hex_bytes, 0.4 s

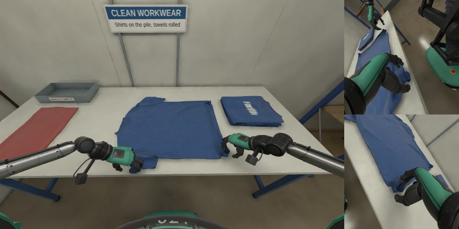R 278 542 288, 1 100 0, -55 1 84, 37, tips 15 21 125, 24 73 125, 6 73 125, -10 40 67, -22 39 60. L -189 554 212, 0 100 1, -100 0 -8, 64, tips 15 -7 124, 24 -86 126, 7 -86 125, -10 -40 66, -21 -39 59. Base. Head 0 43. Camera 1408, 0 71 71, 100 0 0

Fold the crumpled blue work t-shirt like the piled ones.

8077F78127F57FF5259C68008008008008008008008008008008008008008008008067F282E80180081D53B800800800800800800800800800800800800800800800800800800800800
